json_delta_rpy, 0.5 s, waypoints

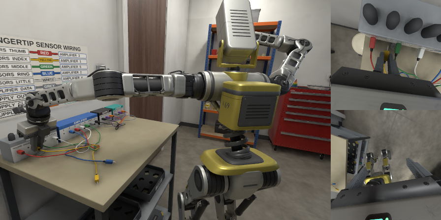R 290 -180 352, 0 0 -100, 0 -100 0, 110. L 82 797 53, 17 26 -95, 83 -55 0, 12. Base. Camera -596 425 388, 94 -20 -27, -20 -98 4

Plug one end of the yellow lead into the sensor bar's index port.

{"right": {"position": {"x": -0.1, "y": -0.2, "z": 0.0}, "rotation": {"roll": 0.0, "pitch": -0.1, "yaw": 0.0}}, "left": {"position": {"x": -1.1, "y": 4.3, "z": -0.4}, "rotation": {"roll": 0.1, "pitch": 0.0, "yaw": 0.1}, "grip": 0.00}}
